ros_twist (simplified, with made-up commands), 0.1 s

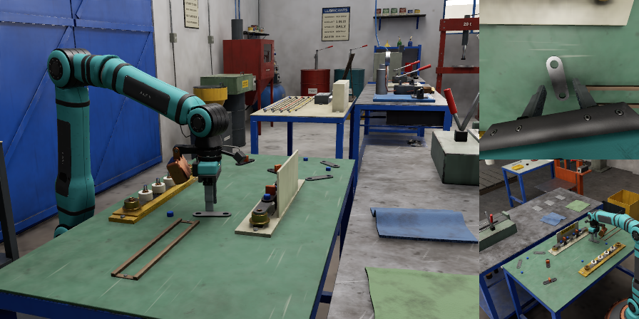R 645 -107 36, 0 0 -100, 32 -95 0, 52. Base. Camera 1164 -1110 429, -38 89 -24, 92 39 -2

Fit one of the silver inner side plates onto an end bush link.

twist: {linear: {x: 0.001, y: 0.003, z: -0.049}, angular: {x: 0.00, y: 0.00, z: 0.00}}
gripper: {position: 0.052}
cmd_vel: {linear: {x: 0.000, y: 0.000}, angular: {z: 0.00}}
